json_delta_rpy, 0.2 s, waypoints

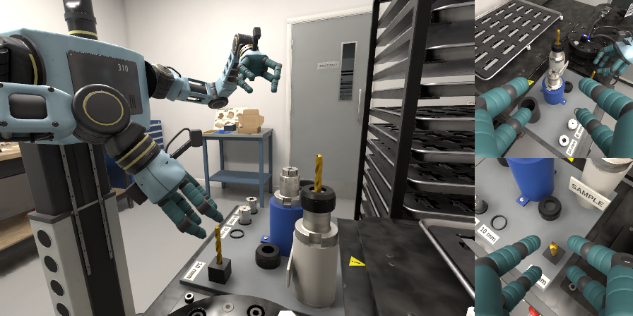R 441 -147 135, 47 38 -80, 63 -78 0, 26, tips 19 -21 131, 19 21 131, -19 21 131, -19 -21 131. L 468 149 368, 44 -70 -56, -85 -53 0, 49, tips 19 32 131, 19 -33 131, -19 -33 131, -19 32 131. Base. Camera 626 -464 325, -35 91 -24, 94 35 -4

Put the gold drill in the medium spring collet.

{"right": {"position": {"x": 0.3, "y": 0.8, "z": -5.5}, "rotation": {"roll": -0.2, "pitch": 0.4, "yaw": -0.5}, "grip": 0.20, "thumb": {"thumb_x": 0.0, "thumb_y": 2.0, "thumb_z": -1.0}, "index": {"index_x": 0.0, "index_y": -3.0, "index_z": -1.0}, "middle": {"middle_x": 0.0, "middle_y": -4.0, "middle_z": -1.0}, "ring": {"ring_x": 0.0, "ring_y": 4.0, "ring_z": -1.0}}, "left": {"position": {"x": -0.2, "y": -0.4, "z": 0.1}, "thumb": {"thumb_x": 0.2, "thumb_y": 0.6, "thumb_z": 0.3}, "middle": {"middle_x": 0.0, "middle_y": -0.4, "middle_z": 0.3}, "ring": {"ring_x": 0.0, "ring_y": 0.0, "ring_z": 0.1}}, "base": {"forward": -0.2, "left": 0.0, "turn_left": 0.0}}
